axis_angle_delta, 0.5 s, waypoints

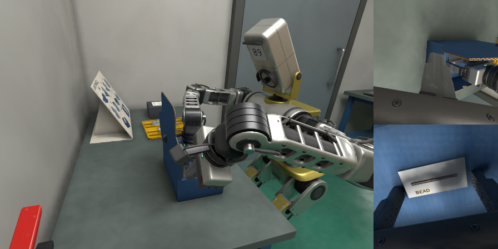R 444 85 815, 0 0 -100, -2 -100 0, 92. L 527 319 979, 21 -58 -79, -16 -81 56, 0. Base. Camera 661 690 1269, -29 -87 -39, -95 30 3

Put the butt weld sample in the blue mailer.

right position: 0.1 -0.5 7.0; rotation: -0.70 0.71 -0.05 0.1; gripper: 9.2
left position: 0.0 0.0 0.0
base: 0.0 0.0 0.0
